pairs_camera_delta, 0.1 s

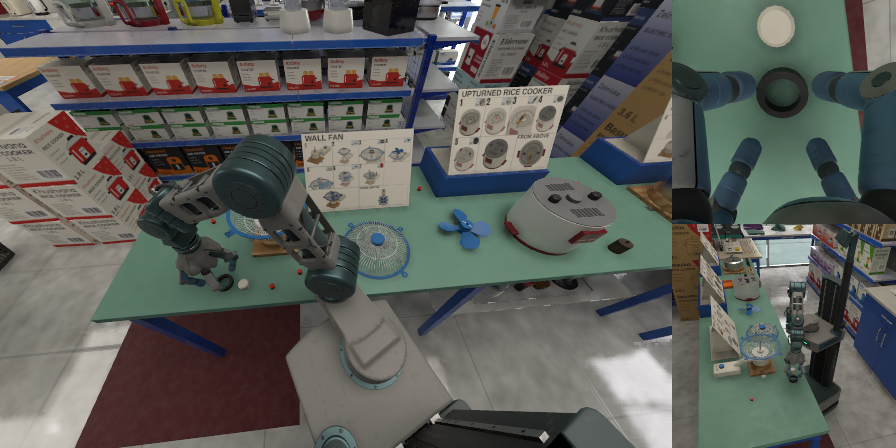R -362 153 677, 0 63 78, -84 42 -34, 68, tips 0 -43 157, 43 0 157, 0 43 157, -44 0 158. Base. Head -28 51. Camera 1550, 0 -63 -78

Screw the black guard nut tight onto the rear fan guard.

position x=+0 y=+1 z=+8 rotation rx=+0.0 ry=+0.0 rz=+0.1 grip=+1 index index_x=+0 index_y=+0 index_z=+0 middle middle_x=+0 middle_y=+0 middle_z=+0 ring ring_x=+0 ring_y=+0 ring_z=+0 | base forward=+0 left=+0 turn_left=+0.0 | head pan=+0.1 tilt=+0.0
